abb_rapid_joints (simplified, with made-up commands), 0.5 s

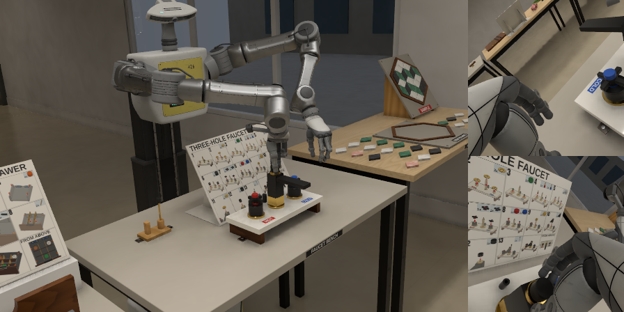R joints 87 32 -82 67 132 -77 -88, 662 -37 202, 1 1 -100, -65 76 0, 37, tips 14 24 134, 25 77 136, 7 78 136, -11 44 71. L joints 96 64 -127 117 25 -34 101, 640 215 172, 0 0 -100, -97 26 0, 46, tips 14 -20 134, 26 -82 136, 7 -82 135, -11 -44 71. Torso joints 805. Base. Camera 1693 -1121 717, -72 63 -30, 67 74 -6
T_ROB_R: MoveAbsJ [86.5,32.4,-82.3,66.6,132.3,-76.6,-87.7], v10, fine, tool0;
T_ROB_R: g_MoveTo 37.1;
T_ROB_R: Set_thumb [14.2,24.1,134.1];
T_ROB_R: Set_index [25.3,77.2,135.5];
T_ROB_R: Set_middle [6.7,77.6,135.6];
T_ROB_R: Set_ring [-10.9,43.7,70.9];
T_ROB_L: MoveAbsJ [95.8,63.9,-126.6,116.9,25.5,-33.6,101.4], v10, fine, tool0;
T_ROB_L: g_MoveTo 46.1;
T_ROB_L: Set_thumb [13.5,-19.6,133.9];
T_ROB_L: Set_index [25.7,-81.9,135.6];
T_ROB_L: Set_middle [6.5,-81.9,135.5];
T_ROB_L: Set_ring [-10.7,-43.6,71.1];
Set_torso [804.7];
Set_base [0.0,0.0,0.0];

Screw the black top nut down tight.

T_ROB_R: MoveAbsJ [89.8,13.2,-84.4,44.6,118.8,-111.0,-142.7], v200, fine, tool0;
T_ROB_R: g_MoveTo 36.4;
T_ROB_R: Set_thumb [14.3,23.6,134.1];
T_ROB_R: Set_ring [-10.9,43.7,70.7];
T_ROB_L: MoveAbsJ [95.4,63.8,-126.5,116.8,25.2,-33.7,101.5], v10, fine, tool0;
T_ROB_L: g_MoveTo 46.6;
T_ROB_L: Set_thumb [13.9,-19.1,133.9];
T_ROB_L: Set_index [25.7,-81.6,135.5];
T_ROB_L: Set_middle [6.5,-81.8,135.5];
T_ROB_L: Set_ring [-10.8,-43.6,71.2];
Set_torso [807.8];
